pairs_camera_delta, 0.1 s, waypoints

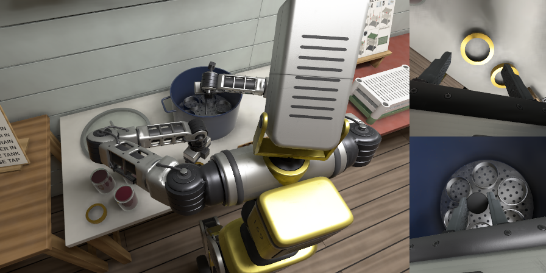R 7 -199 1092, -6 1 100, 100 -6 6, 33. L -28 100 973, -1 59 81, 57 -66 49, 88. Base. Camera 931, 2 -58 -81

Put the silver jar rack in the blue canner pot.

R: position x=+1 y=+1 z=+0 rotation rx=+0.1 ry=-0.5 rz=-0.7 grip=-33 | L: position x=+0 y=+0 z=+0 | base forward=+0 left=+0 turn_left=+0.0
